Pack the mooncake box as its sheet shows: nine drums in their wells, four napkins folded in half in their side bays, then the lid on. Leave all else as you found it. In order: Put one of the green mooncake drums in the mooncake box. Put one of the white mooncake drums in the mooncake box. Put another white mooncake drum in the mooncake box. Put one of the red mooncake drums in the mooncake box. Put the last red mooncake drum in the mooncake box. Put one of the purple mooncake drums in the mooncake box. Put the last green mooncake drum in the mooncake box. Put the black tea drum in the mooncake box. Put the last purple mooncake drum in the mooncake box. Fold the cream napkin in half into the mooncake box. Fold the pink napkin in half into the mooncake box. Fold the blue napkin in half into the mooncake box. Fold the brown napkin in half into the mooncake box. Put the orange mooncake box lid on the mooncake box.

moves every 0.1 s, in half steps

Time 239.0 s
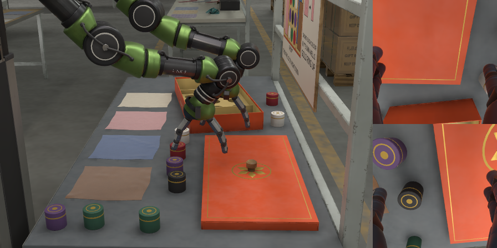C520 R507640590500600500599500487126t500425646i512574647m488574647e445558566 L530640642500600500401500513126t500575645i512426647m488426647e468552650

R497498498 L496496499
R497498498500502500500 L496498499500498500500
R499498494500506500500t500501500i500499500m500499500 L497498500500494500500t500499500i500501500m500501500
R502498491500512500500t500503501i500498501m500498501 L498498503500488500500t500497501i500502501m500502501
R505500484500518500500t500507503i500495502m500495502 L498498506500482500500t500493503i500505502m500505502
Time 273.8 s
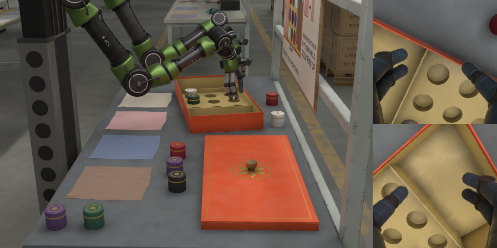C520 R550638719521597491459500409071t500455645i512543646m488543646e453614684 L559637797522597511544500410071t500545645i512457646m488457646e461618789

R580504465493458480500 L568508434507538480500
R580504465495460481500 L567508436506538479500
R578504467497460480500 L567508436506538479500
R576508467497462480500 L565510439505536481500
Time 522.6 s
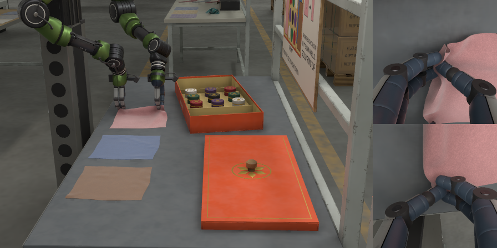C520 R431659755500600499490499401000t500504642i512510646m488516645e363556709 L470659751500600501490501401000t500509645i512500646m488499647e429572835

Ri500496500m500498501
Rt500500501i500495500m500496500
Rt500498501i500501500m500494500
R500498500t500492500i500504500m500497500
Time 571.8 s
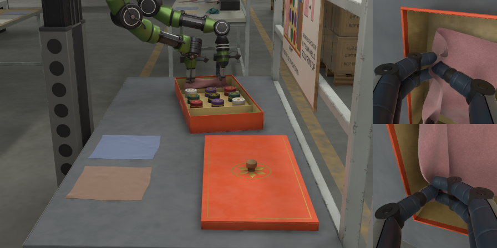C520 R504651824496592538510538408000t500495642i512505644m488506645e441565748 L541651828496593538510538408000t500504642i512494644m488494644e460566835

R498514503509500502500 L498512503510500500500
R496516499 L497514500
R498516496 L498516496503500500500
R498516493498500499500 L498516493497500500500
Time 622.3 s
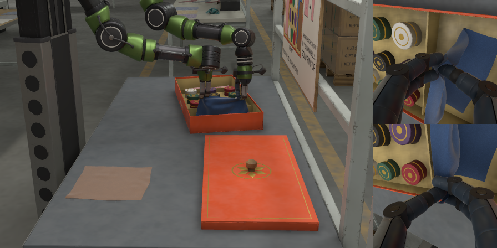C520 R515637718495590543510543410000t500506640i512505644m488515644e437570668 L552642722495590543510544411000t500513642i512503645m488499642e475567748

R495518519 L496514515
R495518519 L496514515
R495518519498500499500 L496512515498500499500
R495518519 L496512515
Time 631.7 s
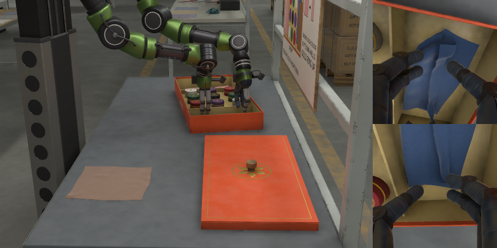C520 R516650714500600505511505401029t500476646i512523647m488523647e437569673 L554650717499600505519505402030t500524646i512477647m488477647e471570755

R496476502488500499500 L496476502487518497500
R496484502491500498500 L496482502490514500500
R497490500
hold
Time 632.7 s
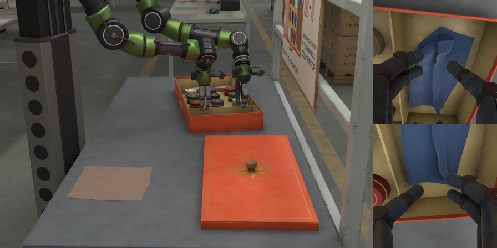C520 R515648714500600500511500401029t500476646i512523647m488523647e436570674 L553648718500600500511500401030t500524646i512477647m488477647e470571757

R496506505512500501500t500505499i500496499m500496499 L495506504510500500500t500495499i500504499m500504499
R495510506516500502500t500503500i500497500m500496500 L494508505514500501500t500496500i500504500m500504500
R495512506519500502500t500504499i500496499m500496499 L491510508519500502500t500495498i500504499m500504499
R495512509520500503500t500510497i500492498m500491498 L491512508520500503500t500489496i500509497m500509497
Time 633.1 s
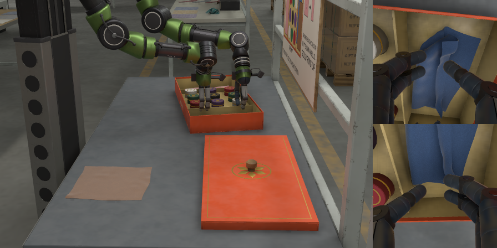C520 R515649715499600507511507401021t500480645i512519646m488519647e437570673 L553649719499600507511507401022t500520645i512481646m488481646e470571756

R495514509522500501500t500504500i500496500m500496500 L491514508522500501500t500498500i500502500m500502500
R495514509522500501500t500504499i500497499m500496499 L491514508522500501500t500495499i500504499m500504499
R495516509519500502500t500499502i500500501m500500501 L491516508519500502500t500502503i500499502m500499502
R495516506516500502500t500503499i500498499m500497499 L492516507517500501500t500499500i500501500m500501500
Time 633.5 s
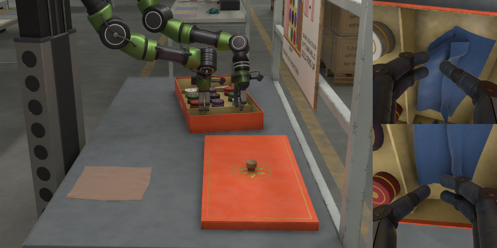C520 R515652717498598519511519402011t500486644i512515645m488514646e438569672 L552652721498598519511519402012t500514644i512485645m488485646e472570754

R496520505512500501500t500511496i500492498m500491497 L494520505t500490496i500508497m500508497
R496522502t500501500i500500501m500499500 L495522504507500500500t500499500i500501500m500501500
R497526500t500506498i500496499m500496499 L498524503t500492497i500506498m500506498
R497526500503500500500t500494503i500503502m500504502 L497526500t500505503i500498502m500498502
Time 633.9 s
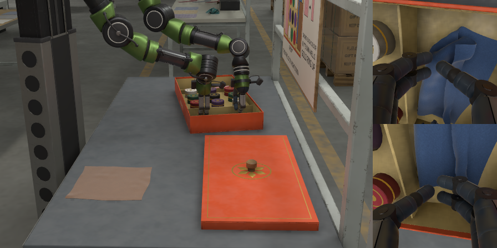C520 R514655718497597523511524403003t500490643i512512645m488510645e441567672 L551655721498597524511524403005t500510643i512488645m488488645e473569752

R499528502 L497528500t500498500i500501500m500501500
R497528500t500494503m500504502 L497526500t500506503i500497502m500497502
R497524500498500499500m500503501 L497524500
R497520498t500496500i500503500m500504500 L498520499498500499500t500507501i500495501m500495501
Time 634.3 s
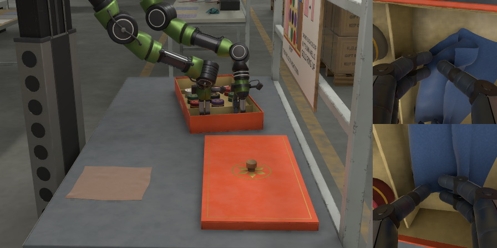C520 R515660718497597524510524404010t500486646i512513646m488513646e445565673 L551660721497597524510524404008t500513645i512487646m488487646e475567752

R497514498496500499500i500503500 L498514496496500499500
R498508496493500500500t500496500i500504500m500504500 L498508496491500498500t500504500i500496500m500496500
R498502496490500500500t500496500i500504500m500504500 L499502494488500499500t500504500i500496500m500496500
R498500496488500499500t500495500i500505500m500505500 L498500493488500499500t500504500i500495500m500495500
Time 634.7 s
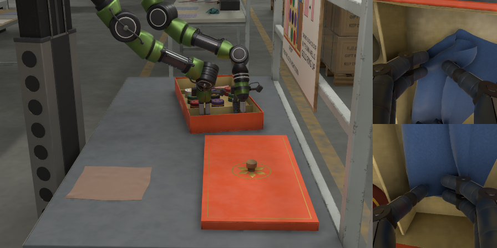C520 R515662717497598521511521403018t500482645i512517646m488517646e447564674 L551662721498598520511521403018t500518645i512483646m488483646e476567752

R496498495488500499500t500495500i500505500m500505500 L498498493488500499500t500505500i500495500m500495500
R496498495488500499500t500496500i500504500 L498498493490500497500t500504500i500496500m500496500
R498498493488500499500t500495500i500505500m500505500 L498498493488500499500t500505500i500495500m500495500
R499498494488500499500t500496500i500505500m500504500 L499500492488500499500t500504500i500496500m500496500
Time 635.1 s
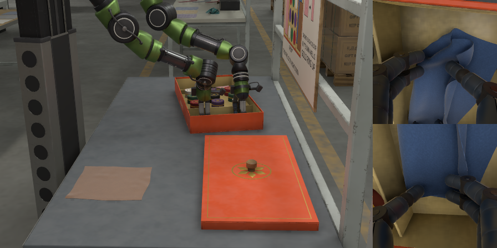C520 R515662716498599514511515402028t500477645i512522646m488522646e445565675 L551662720499599514511514402028t500523645i512478646m488478646e475568753

R496500495488500499500t500495500i500506500m500505500 L498500493488500499500t500505500i500495500m500495500
R498500496490500497500m500504500 L498500493490500497500t500504500i500496500m500496500
R496500495491500498500t500495500i500505500m500505500 L498498493491500498500t500505500i500495500m500493500
R498498493491500498500m500504500 L499498492491500498500t500504500i500496500m500493500
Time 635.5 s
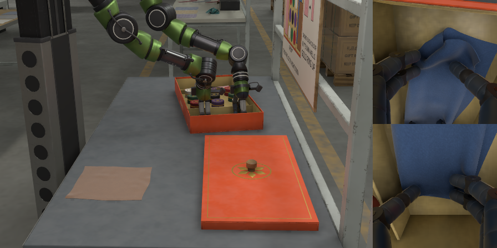C520 R515663716499600509511509401038t500471645i512528646m488527646e444565675 L552663718500600508511508401039t500528645i512473646m488473646e475568754

R498498493493500500500t500495500i500505500m500505500 L499498492493500500500t500505500i500495500m500491500
R498498493493500500500m500504500 L499498492t500504500i500496500m500493500
R498498493t500495500i500505500m500506500 L499498492496500499500t500505500i500495500m500492500
R498498493496500499500m500504500 L499498492496500499500t500505500i500495500m500493500
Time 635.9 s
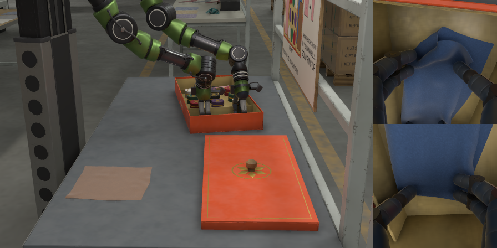C520 R515663715499600505511505401048t500467645i512532646m488532646e444565676 L552663717500600505511505401051t500534645i512468646m488464646e475568754

R498498493496500499500t500494500i500506500m500506500 L497498490493500500500t500505500i500494500m500496500
R498498493496500499500t500496500i500504500m500504500 L497498490t500505500i500495500m500498500
R498498493496500499500t500495500i500506500m500505500 L496498492496500499500t500505500i500495500m500497500
R499498494496500499500i500504500m500504500 L498498493496500499500t500504500i500496500
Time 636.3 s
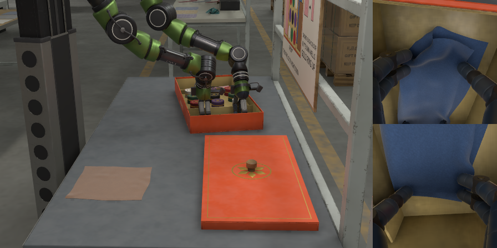C520 R515663713499600502511502401059t500461645i512537646m488537646e443566676 L552662716500600502511502401061t500539645i512462646m488460646e475568754

R499498494496500499500t500497500i500504500 L498498493m500499500
Rt500498500i500502500m500502500
hold
hold
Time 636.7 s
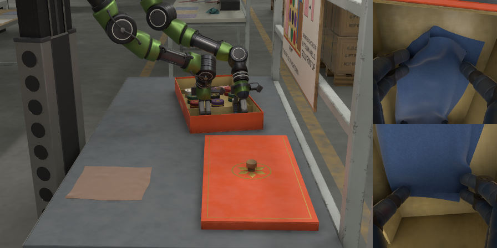C520 R515663713499600500511500401065t500458645i512541646m488540646e443566676 L552662715500600501511501401066t500542645i512459646m488458646e475568754

hold
R497494498 L498496499498500499500
R497490498 L498490499m500501501
R498482499 L497482500
R498474499 L496474499m500501500
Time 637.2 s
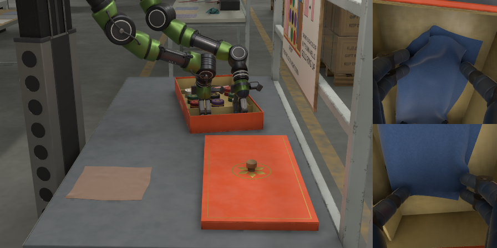C520 R515661713500600500511500401065t500458645i512541646m488540646e442566675 L552661715500600500511500401065t500542645i512459646m488459647e475568754

R497468500498500499500 L496468499
R496464499t500501500i500499500m500499500 L497464500t500499500i500501500
R494460498 L496460499m500501500
R495454496t500503500i500497500m500497500 L496456499499500502500
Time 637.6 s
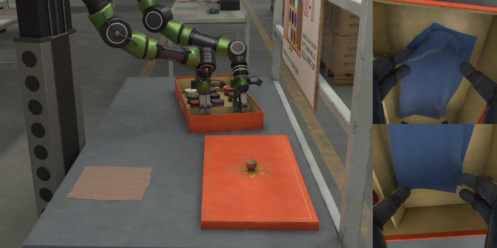C520 R515655713500600500511500401064t500459645i512540646m488540646e439568675 L552656715501600500511500401064t500541645i512460646m488460647e471570755

R494452495t500505500i500496500m500496500 L496452499t500495500i500504500m500504500
R494450495t500503500i500497500m500497500 L493450500t500497500
R492450494t500505500i500496500m500496500 L493450500t500494500i500504500m500504500
R492452494t500508499i500493500m500493500 L493450500t500489498i500509499m500509499
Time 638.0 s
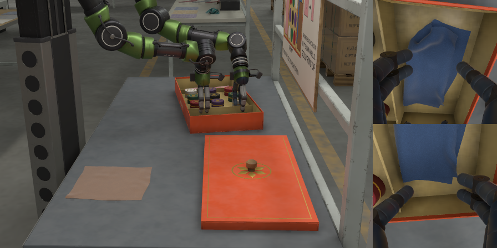C520 R514648712500600500511500401055t500464645i512536647m488536646e435571674 L551648715500600499511499401056t500537645i512464647m488464647e468572756

R494460495t500502500i500498500m500499500 L494458498t500498500i500502500m500502500
R492470497t500498500 L494470498t500502500
Ri500502500 Lt500505501m500497500
L497492500i500498500m500498500
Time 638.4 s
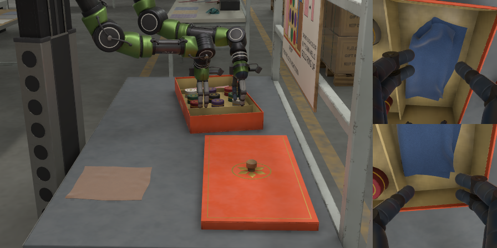C520 R513643711500600500511500401054t500464645i512535647m488535646e433572673 L551643715500600499511499401053t500536645i512466646m488465646e467572757

hold
hold
hold
B500499500
B502492500
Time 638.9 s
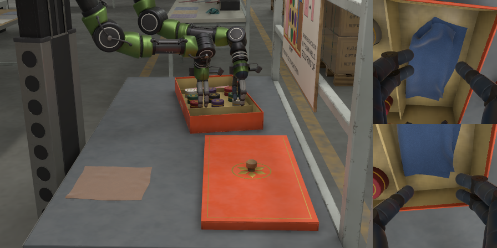C520 R513643711500600499511499401054t500463645i512535647m488535646e433572673 L551643715500600499511499401054t500536645i512465646m488465646e467572757

B504478500
B507464500
B509453500
B510446500
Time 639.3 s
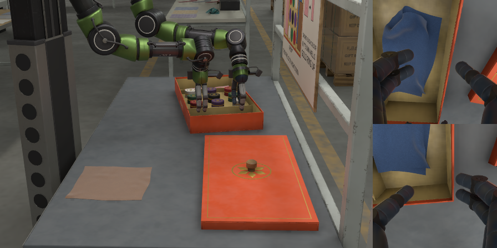C520 R511643695500600499511499401054t500463645i512535647m488535646e431572659 L548643698500600499511499401055t500536645i512465646m488465646e465572743

B510444500
B509448500
B508456500
R500498510 L500498510498500499500 B506469500
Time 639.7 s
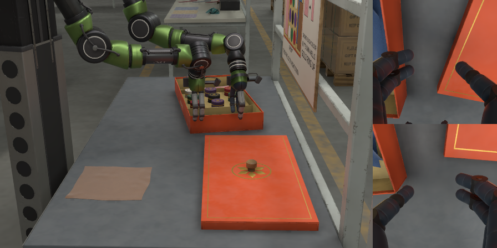C520 R507643672500600500511500401054t500463645i512535647m488535646e427572636 L545643675500600500511500401055t500536645i512465646m488465646e461572720

B503484500
hold
hold
hold
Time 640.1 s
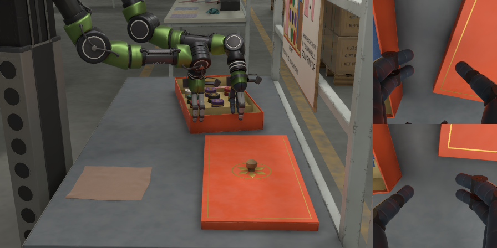C520 R507643671500600499511499401054t500463645i512535647m488535646e427571632 L545643675500600499511499401055t500536645i512465646m488465646e460572716

L497498498
hold
hold
hold
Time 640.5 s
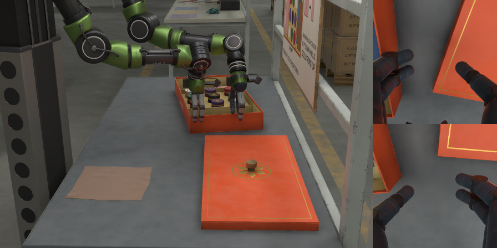C520 R507643670500600500511500401054t500463645i512535647m488535646e427572632 L545643674500600499511499401055t500536645i512465646m488465646e460572716

hold
hold
B500498500
B502489500
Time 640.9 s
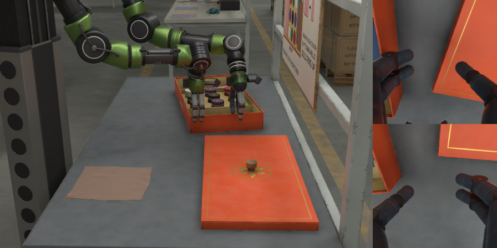C520 R507643671500600499511499401054t500463645i512535647m488535646e427572632 L544643674500600499511499401055t500536645i512465646m488465646e460572716

B505475501
B507463501
B507460501
B506467500
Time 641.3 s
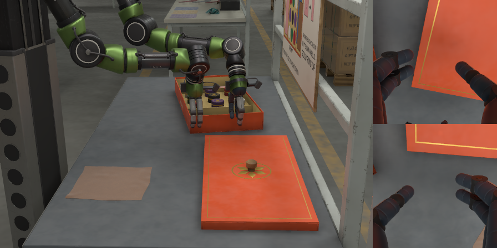C520 R505643654500600500511500401054t500463645i512535647m488535646e424572618 L542643658500600500511500401055t500536645i512465646m488465646e458572702

B503483500
hold
hold
hold
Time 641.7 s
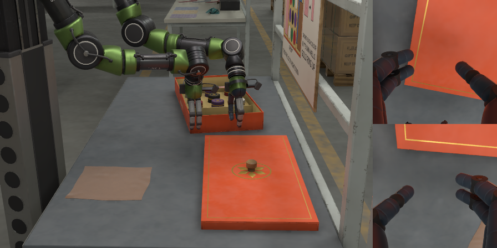C520 R505643654500600499511499401054t500463645i512535647m488535646e424571614 L542643657500600499511499401055t500536645i512465646m488465646e457573698

hold
hold
hold
hold
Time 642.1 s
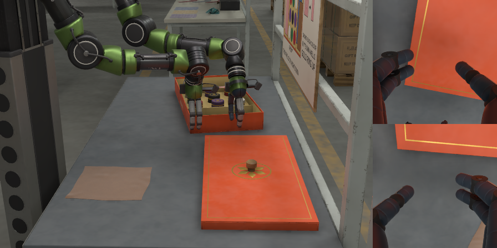C520 R504643652500600500511500401054t500463645i512535647m488535646e424572614 L542643656500600500511499401055t500536645i512465646m488465646e457572698

hold
hold
hold
hold
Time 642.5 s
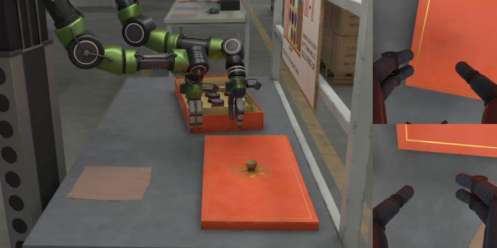C520 R505643653500600499511499401054t500463645i512535647m488535646e424572614 L542643657500600499511499401055t500536645i512465646m488465646e457572698

hold
hold
R491498495 L489498494
R482498494t500501500i500499500m500499500 L482498491
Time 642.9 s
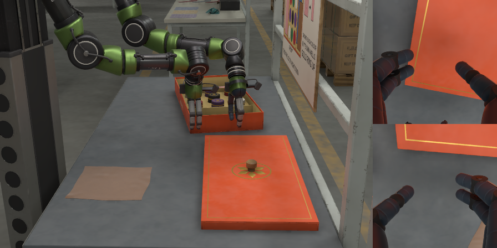C520 R504643653500600500511500401054t500463645i512535647m488535646e424572614 L541643656500600499511499401055t500536645i512465646m488465646e457573698

R465500486500502500500i500501500 L467498484500502500500
R450500479500504500500i500499500 L451500475500504500500t500499500
R430500469500506500500 L432500463500506500500i500501500m500501500
R417500461500506500500 L417500454500506500500t500499500i500500501m500500501
